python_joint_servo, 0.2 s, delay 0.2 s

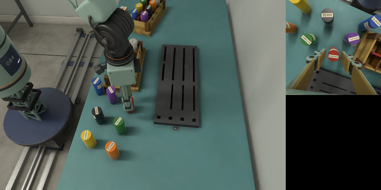R joints 16 46 99 0 35 -31, 802 -222 67, 0 0 -100, -25 97 0, 58. Torso joints 155. Camera 968 -684 775, -13 56 -82, 99 14 -5
arm.servo_j([0.281, 0.802, 1.729, 0.005, 0.615, -0.538])
arm.gripper.move(0.058)
torso.move(0.155)

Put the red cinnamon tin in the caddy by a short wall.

arm.gripper.move(0.032)
